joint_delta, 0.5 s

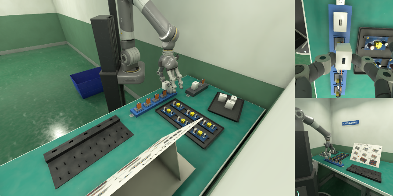R joints 42 -7 -3 131 -18 62 -12, 307 -255 132, 3 -4 -100, 64 -77 5, 23, tips 0 -25 175, 30 95 177, 0 22 177, -30 94 176. Torso joints 620. Base. Camera 191 -987 564, 0 80 -61, 100 0 0

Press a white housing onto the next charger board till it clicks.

R503491495518497497496485t500522491i500501500m500467485r500500500 B500500500
